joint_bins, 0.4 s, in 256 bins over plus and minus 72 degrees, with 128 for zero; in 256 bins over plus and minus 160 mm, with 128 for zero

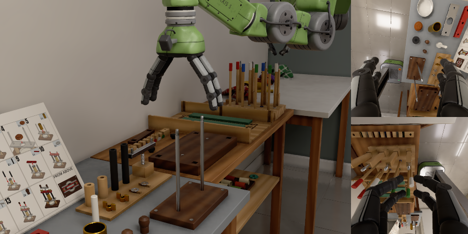R joints 54 31 61 9 128 149 -114, 408 -587 1063, 0 26 -97, -100 -1 -1, 20, tips 18 -19 145, 18 16 145, -18 16 145, -18 -16 145. L joints 70 15 73 30 108 162 -136, 253 666 1109, 0 0 -100, 99 11 0, 126, tips 18 74 147, 18 -74 147, -18 -74 147, -18 74 147. Torso joints 798. Base. Camera -150 1404 1301, 48 -84 -26, -87 -49 -2

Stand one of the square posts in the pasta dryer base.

128 128 124 130 130 125 129 57 128 121 131 128 139 132 128 140 132 128 116 132 128 128 128 128 128 128 128 255 128 128 128 128 128 128 128 128 128 128 128 128 128 128 128 128
